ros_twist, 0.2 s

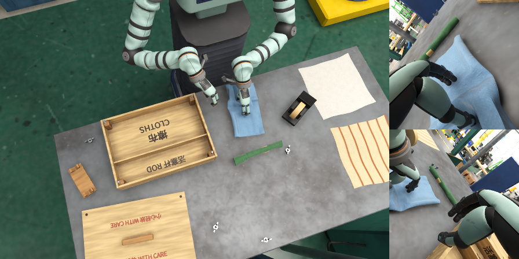R 402 -136 982, 16 7 -98, 91 36 18, 30, tips 13 18 104, 18 61 105, 3 60 105. L 429 8 863, 1 0 -100, -100 0 -1, 64, tips 11 -1 104, 17 -76 106, 3 -79 105. Base. Camera 849 -361 2091, -29 10 -95, 31 95 1

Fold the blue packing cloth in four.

right_twist: {linear: {x: 0.000, y: 0.000, z: 0.000}, angular: {x: 0.00, y: 0.00, z: 0.00}}
right_gripper: {position: 0.030}
right_thumb: {thumb_x: 0.000, thumb_y: 0.000, thumb_z: 0.000}
right_index: {index_x: 0.000, index_y: 0.000, index_z: 0.000}
right_middle: {middle_x: 0.000, middle_y: 0.000, middle_z: 0.000}
left_twist: {linear: {x: 0.000, y: 0.000, z: 0.000}, angular: {x: 0.00, y: 0.00, z: 0.00}}
left_gripper: {position: 0.064}
left_thumb: {thumb_x: 0.000, thumb_y: 0.000, thumb_z: 0.000}
left_index: {index_x: 0.000, index_y: 0.000, index_z: 0.000}
left_middle: {middle_x: 0.000, middle_y: 0.000, middle_z: 0.000}
cmd_vel: {linear: {x: 0.000, y: 0.000}, angular: {z: 0.00}}
